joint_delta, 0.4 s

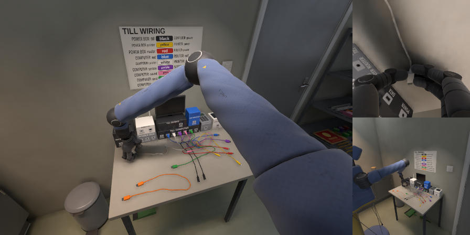R joints 103 7 -125 91 -60 -5 36, 849 38 809, 29 -10 -95, -69 67 -28, 8, tips 0 -18 158, 15 9 160, -15 15 160. Torso joints 663. Base. Head -17 32. Camera 143 -29 1500, 81 -25 -54, -29 -96 0

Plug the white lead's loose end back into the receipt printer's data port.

R499499499501500497501492t500505497i500497498m500497498 B500500500
